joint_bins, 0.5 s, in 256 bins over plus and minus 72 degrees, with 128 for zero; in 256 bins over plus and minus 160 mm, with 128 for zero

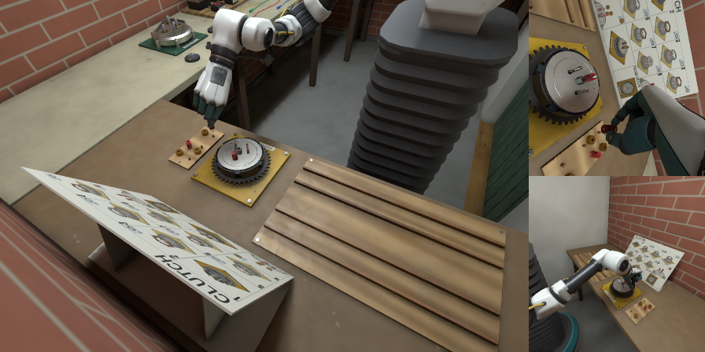R joints 11 41 103 36 -67 -29, 511 -446 117, 21 -37 -91, 87 49 0, 2, tips 15 35 125, 16 59 126, 7 44 68, -10 41 61, -21 40 55. Torso joints 424. Base. Camera 917 -10 558, -53 -37 -76, -51 86 -6

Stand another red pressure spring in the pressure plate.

130 107 137 108 115 127 0 128 128 128 128 128 128 128 128 128 128 128 128 128 128 128 128 128 128 128
